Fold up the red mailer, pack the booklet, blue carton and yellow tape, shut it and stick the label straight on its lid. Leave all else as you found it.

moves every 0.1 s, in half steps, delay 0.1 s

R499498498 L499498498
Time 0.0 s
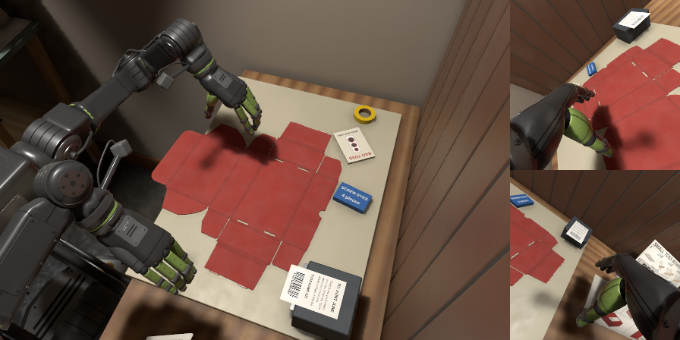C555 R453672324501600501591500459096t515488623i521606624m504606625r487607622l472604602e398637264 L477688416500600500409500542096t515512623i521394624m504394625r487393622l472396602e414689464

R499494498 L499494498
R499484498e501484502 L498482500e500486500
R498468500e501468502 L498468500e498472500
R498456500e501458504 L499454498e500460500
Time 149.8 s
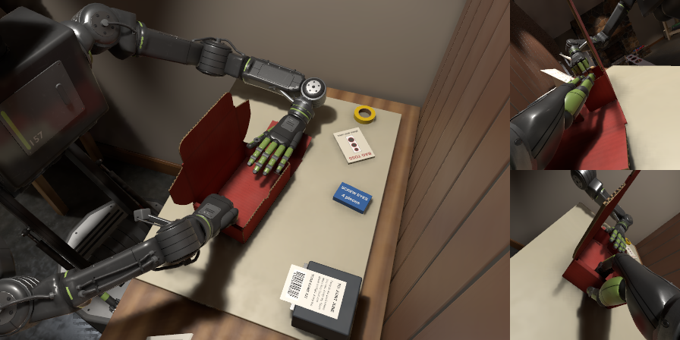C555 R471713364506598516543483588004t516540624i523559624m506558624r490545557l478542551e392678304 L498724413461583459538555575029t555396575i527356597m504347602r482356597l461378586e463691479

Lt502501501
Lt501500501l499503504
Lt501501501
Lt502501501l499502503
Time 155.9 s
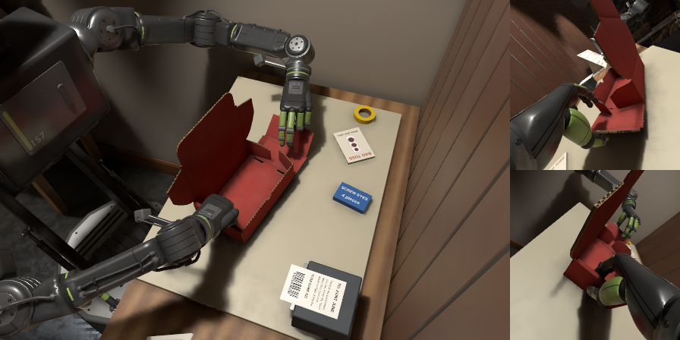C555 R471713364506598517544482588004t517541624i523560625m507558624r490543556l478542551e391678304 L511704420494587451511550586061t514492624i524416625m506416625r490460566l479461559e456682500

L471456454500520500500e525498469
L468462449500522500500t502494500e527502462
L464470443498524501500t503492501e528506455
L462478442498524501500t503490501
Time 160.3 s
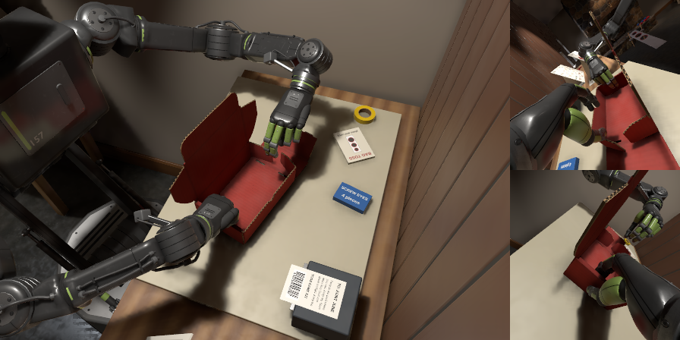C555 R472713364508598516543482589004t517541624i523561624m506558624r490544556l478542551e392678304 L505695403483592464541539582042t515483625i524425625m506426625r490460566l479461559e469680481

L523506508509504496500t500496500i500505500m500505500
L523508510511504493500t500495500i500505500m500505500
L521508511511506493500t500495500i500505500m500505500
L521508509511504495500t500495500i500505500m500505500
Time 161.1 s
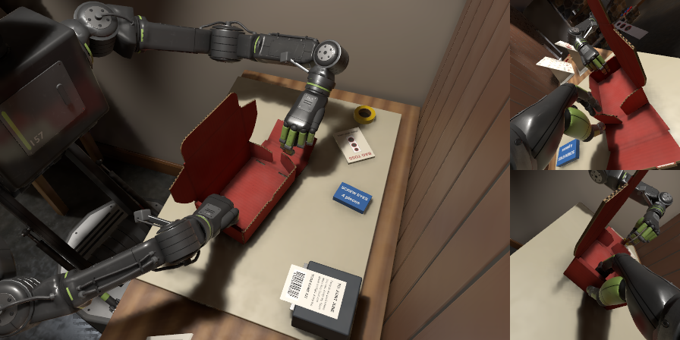C555 R472713364508598516543482589004t517541624i523561624m506558624r490544556l478542551e392678304 L514701408488597479549525584017t515471625i524438626m506439625r490460566l479461559e473675473

L500534500t500495500i500506500m500505500
L499534498t500495500i500506500m500505500
L499532498t500494500i500506500m500505500
L500530500t500494500m500505500
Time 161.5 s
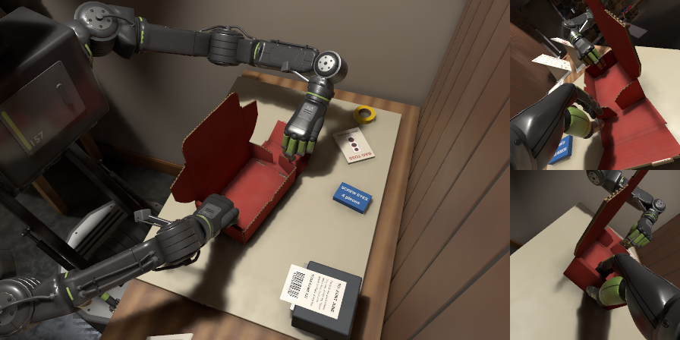C555 R472713364508598516543482589004t517541624i523561624m506558624r490544556l478542551e392678304 L514708408488597479549524584004t515465625i524446626m506445625r490460566l479461559e473678472

L499520498t500494499
Lt500496500m500501500
Lt501489497i499506498m500505498r500500499
Lt502476490i497512495m499511494r500500497l500500498
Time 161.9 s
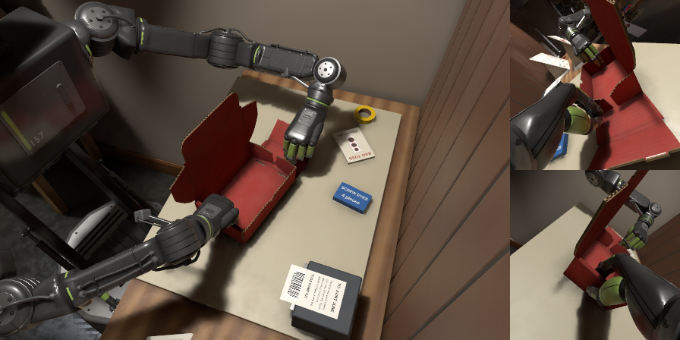C555 R472713364508598516543482589004t517541624i523561624m506558624r490544556l478542551e392678304 L514712408488597479549524584000t515460625i524449626m506449625r490460566l479461559e472679472

Lt503474487i496513494m499513493l500500497
Lt501486494i497507497m499507497r500500497l501500497
Lt501493497i498504498m500503498r500500497l501499497
Lt500501500i500501500m502499501r500500497
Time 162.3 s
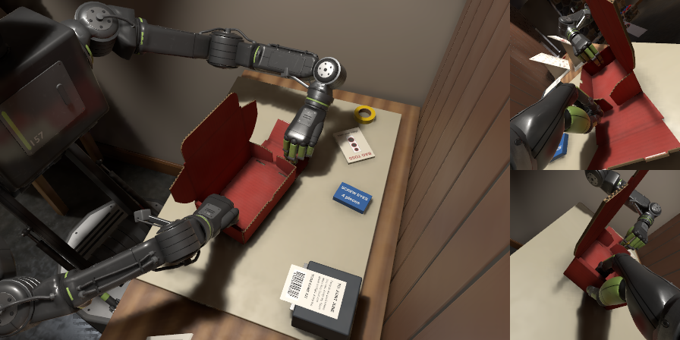C555 R472713364508598516543482589004t517541624i523561624m506558624r490544556l478542551e392678304 L514712408488597479549524584000t515454623i523450626m504452624r490460563l479461557e472679472

Lm500499500r500500497l500500498
Li500502499r500499498l500500498
L502500499l500500499
Lt500499499r499498500
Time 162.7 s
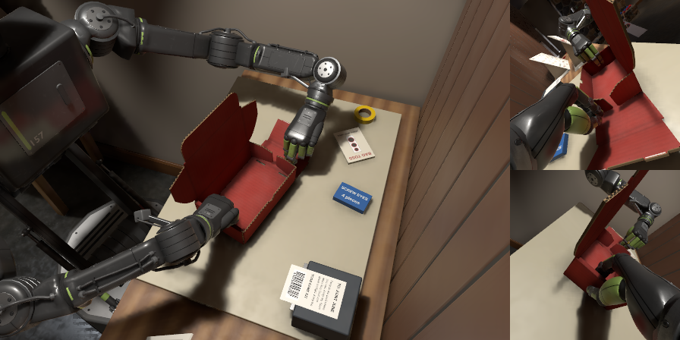C555 R472713364508598516543482589004t517541624i523561624m506558624r490544556l478542551e392678304 L515712408488597479549524584000t515457624i524449626m505450625r490460559l479460553e472679472

L499498498l500500501
hold
L495498497r500500501
L486500495
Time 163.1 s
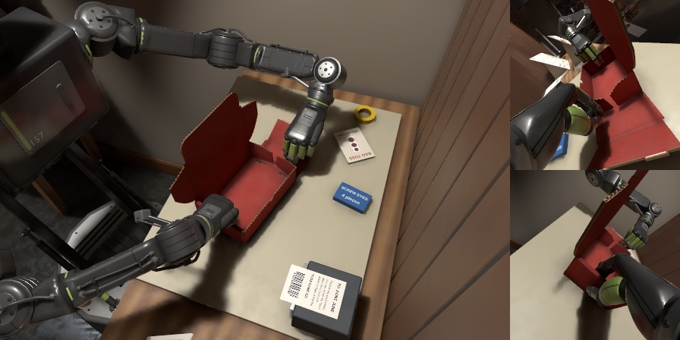C555 R472713364508598516543482589004t517541624i523561624m506558624r490544556l478542551e392678304 L515712408488597479549524584000t515458623i524449625m505451625r490458560l478460554e472679472

L479500491
L477498485
L480498478e496500509
L483500474e499500502
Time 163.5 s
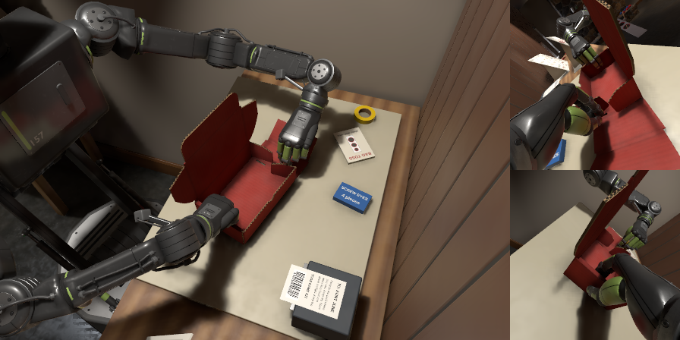C555 R472713364508598516543482589004t517541624i523561624m506558624r490544556l478542551e392678304 L511712406488597479549524584000t515458623i524449625m505451624r490459560l478460554e471681474

L486500471t499498499e500506492
L489500466500500500500
L494498462
L500498461t500498500
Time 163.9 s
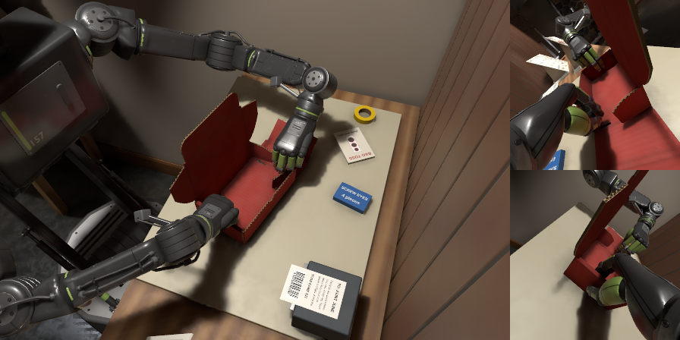C555 R472713364508598516543482589004t517541624i523561624m506558624r490544556l478542551e392678304 L508712400488597479549524584000t515458623i524449625m505451624r490459560l478460554e471681473

L504498462
L506500461i499502499
L511500462
L513498463
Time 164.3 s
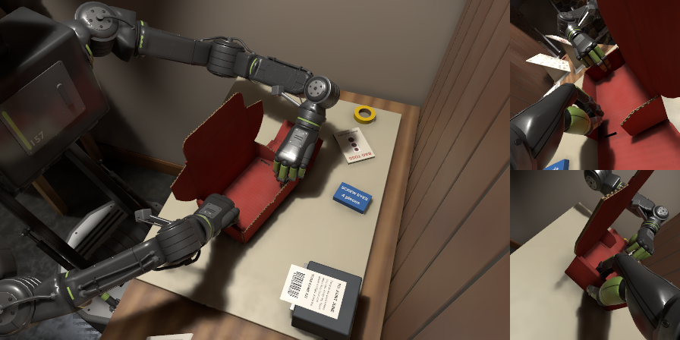C555 R472713364508598517543482588003t518542623i523562625m506559624r490543555l478542551e392678305 L509712393488597479549524584000t515458624i524449625m505452624r490459560l478460554e472681466

L511498470
hold
L495498512
L482498550
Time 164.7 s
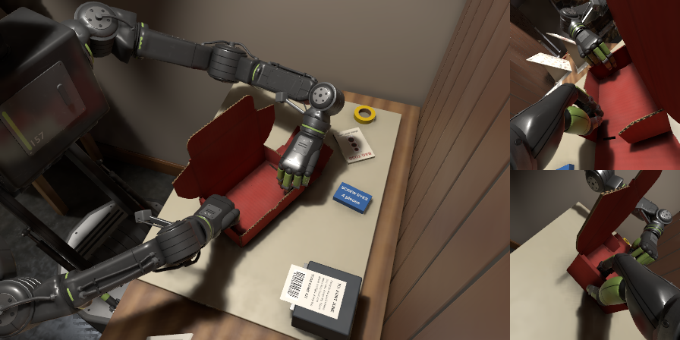C555 R472713364508598517543481588003t518543623i522563625m506558624r490543555l478542551e391679304 L511712388488597479549524584000t515458624i524449625m505452624r490459560l478460554e474680460

L481498569
L490498563
L503498549
L511498541t500493497i499505498m500503498l500500501
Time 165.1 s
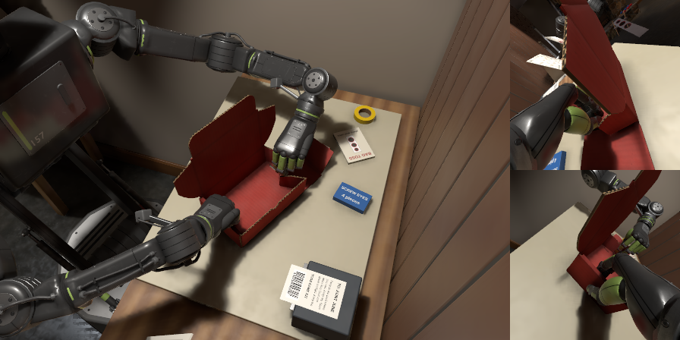C555 R472713364508598517544481588003t518543623i522563625m506558624r490543555l478542551e391679304 L508712400488597479549524584000t515458624i524449625m505451625r490459560l478460554e471682472

L512498530t502480491i497511496m500509495
Lt504469483i495517492m499515491r500499498l500499499
L501498502t504469483l501499498
Lr500499497
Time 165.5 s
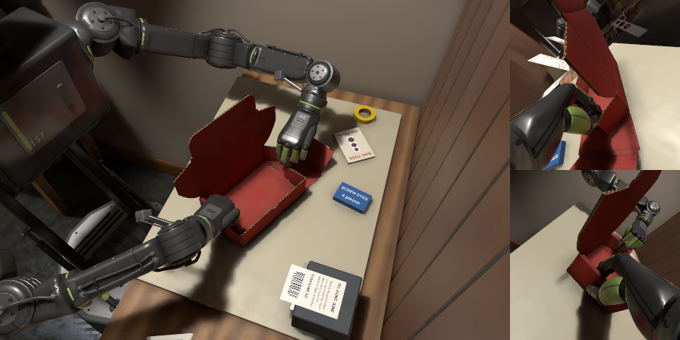C555 R472713364508598517543481588003t518543623i522563625m506558624r490543555l478542551e392679304 L510712405488597479549524584000t516453622i524450625m506452624r490458560l478459554e471681474

Li495517491m498514491r500499497l500499498
Lt504471483i495518491
L498494501t505470482l500500498
L498468501t505469481m498515490
L501438502i494519490
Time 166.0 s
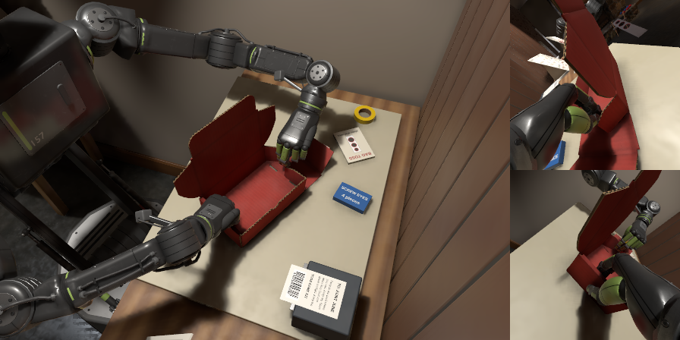C555 R472713364508598517543481588003t518543623i522563625m506558624r490543555l478542551e392679304 L510712406488597479549524584000t516452622i524450625m506452624r490457556l478458552e471681474

L501426502t505468480i494520490m498516490
L500430500t504472483i494518491m498514491e513468501
L500456500t504473484i494516492
Lt504475486i494514493m499512492l500500501
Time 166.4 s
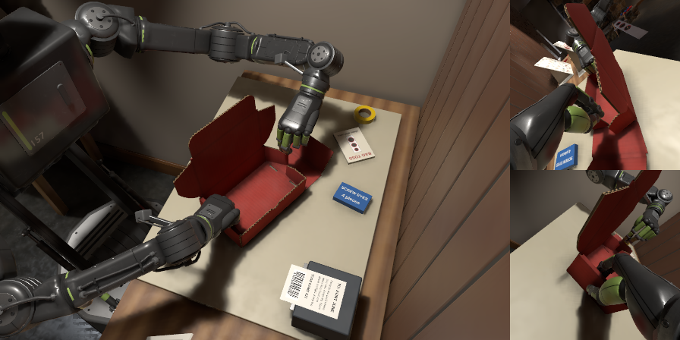C555 R472713364508598517543481588003t518543623i522563625m506558624r490543555l478542551e391678304 L511700406488597479549524584000t516452622i525451625m506452624r490457556l478459551e473676475

Lt503476487i494514493m498512493r500500501
L498498499t503478488i494512494m499511493r500500499l500499500
Lt501486492i495507497m499507496r500499498l500499498
Lt500492495i497505498m499504498
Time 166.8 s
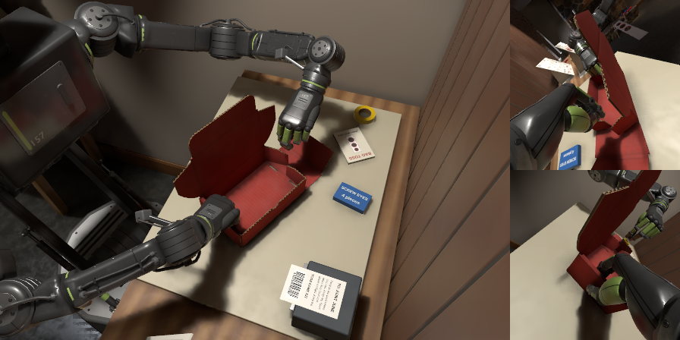C555 R472713364508598517543481588003t518543623i522563625m506558624r490543555l478542551e391678304 L511696406488597479549524584000t516449621i525453624m506454623r490457557l478458551e473674475

Lt501498498i500504499m501501500r499499498l500499498
R498498499501500502500t502533481i498481493m500486493r500500501l500500499 Lt500507501i500499500m502497502r499499498
R495496497499500504500t502534480m499485492 Lt499507501i500499500m501497502r500500501l501501501
R493494498501500504500t502535479i498480492 Lt498506501i500499500m500497502r500501503l501502503
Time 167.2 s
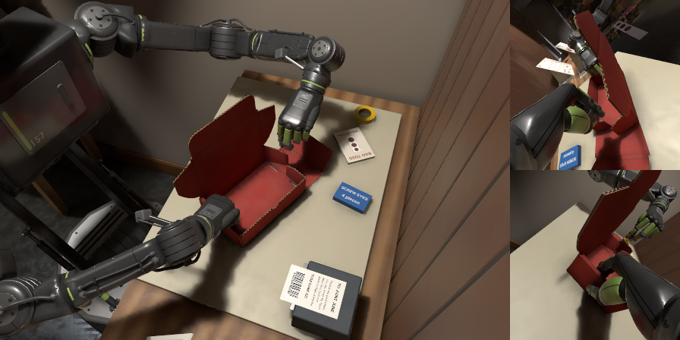C555 R472713364508598517544482588003t519543623i522563625m506558624r490543556l478542551e392678304 L511696406488597479549524584000t516450620i526451625m505454623r490456554l477457549e473674475

R493492498m499484491 Lr500502504l501502504
Lm500496502r500502504l501501504
Lt497505501i500499500r500501503
R497496495500498500500
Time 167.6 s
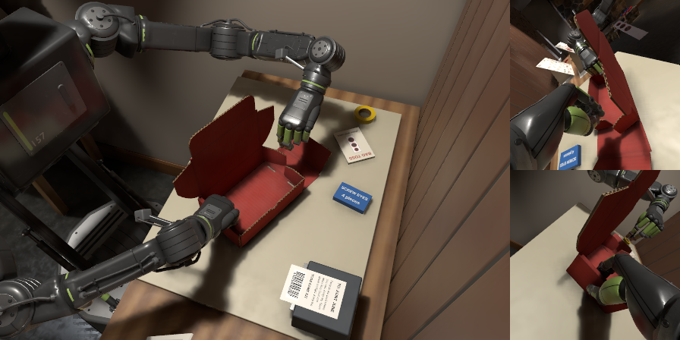C555 R471712364506598517544482588003t519543623i522563625m505558624r490543556l478542551e391678304 L511696406488597479549524584000t516452620i526450625m505454623r490458558l478459553e473674475

R493496487500496500500 Li500499501r500500501
R489496482 Lt497506502m499496503
R489498480502496499500
R489498480502494499500 Li500501500
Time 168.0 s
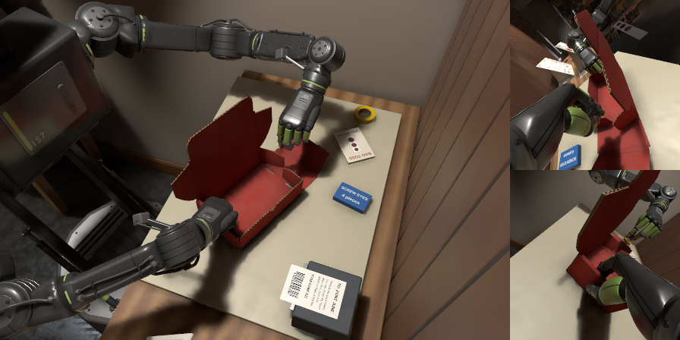C555 R471712362505598517542483589003t519543623i522563625m506558624r490543556l478542551e391678303 L511696406488597479549524584000t516452620i526448626m505454623r490458560l479459554e473674475

R489498480500496500500 Lt497505501
R489498482500496500500
R489496482500494500500 Ll500501501
R490498486
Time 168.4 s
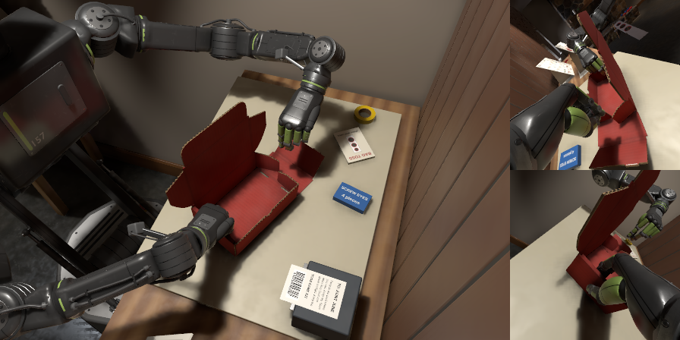C555 R469712357505598517539482590002t519543623i522563625m506558624r490543556l478542551e389678302 L511696406488597479549524584000t516454620i526449626m504454624r490458560l479459554e473674475

R494498491
hold
hold
Lm500497501
